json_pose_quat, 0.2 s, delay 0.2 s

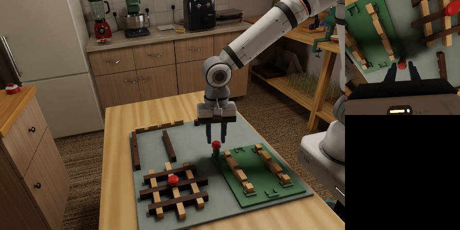R 519 -58 97, 0 0 -100, 97 -25 0, 32. Base. Camera 744 516 554, -14 -85 -51, -97 21 -9
{"arm": {"position": [0.519, -0.058, 0.097], "rotation": [0.002, -0.789, -0.614, 0.000], "gripper": 0.032}, "base": [0.000, 0.000, 0.000]}

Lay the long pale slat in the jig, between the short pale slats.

{"arm": {"position": [0.565, -0.151, 0.096], "rotation": [-0.002, -0.926, -0.379, 0.002]}}
